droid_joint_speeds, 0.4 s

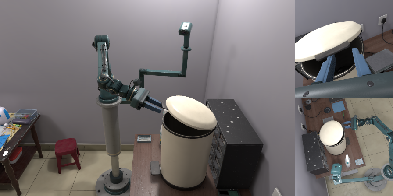R joints -10 29 94 -58 3 -30, 501 325 1159, 26 90 -34, 96 -28 0, 36. Camera 1336 276 1681, -87 -1 -49, -1 100 0

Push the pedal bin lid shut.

[0.07, 0.24, 0.22, -0.05, -0.20, -0.42, 0.68]
